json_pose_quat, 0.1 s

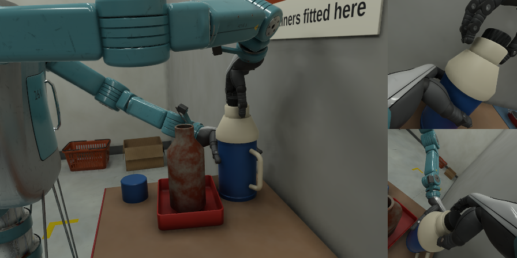R 589 -135 226, 0 1 -100, 14 99 1, 69, tips 15 4 124, 22 89 125, 4 89 125. L 593 -135 100, 9 -94 -34, -100 -10 0, 94, tips 16 11 123, 22 -102 125, 4 -95 126. Base. Camera 299 -812 379, 25 93 -27, 96 -27 -4
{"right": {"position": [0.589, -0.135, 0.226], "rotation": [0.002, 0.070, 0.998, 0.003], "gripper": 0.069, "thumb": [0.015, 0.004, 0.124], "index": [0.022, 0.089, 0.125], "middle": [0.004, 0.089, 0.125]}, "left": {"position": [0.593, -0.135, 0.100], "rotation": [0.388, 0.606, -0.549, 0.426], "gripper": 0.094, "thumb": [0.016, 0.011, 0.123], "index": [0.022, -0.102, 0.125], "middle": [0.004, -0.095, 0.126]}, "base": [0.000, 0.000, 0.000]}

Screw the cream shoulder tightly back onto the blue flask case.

{"right": {"rotation": [0.003, 0.071, 0.997, 0.001], "gripper": 0.068, "thumb": [0.015, 0.005, 0.124], "index": [0.022, 0.088, 0.125]}, "left": {"position": [0.593, -0.134, 0.099], "rotation": [0.387, 0.606, -0.549, 0.426], "gripper": 0.080, "thumb": [0.015, -0.028, 0.125], "index": [0.021, -0.077, 0.129], "middle": [0.004, -0.080, 0.125]}}
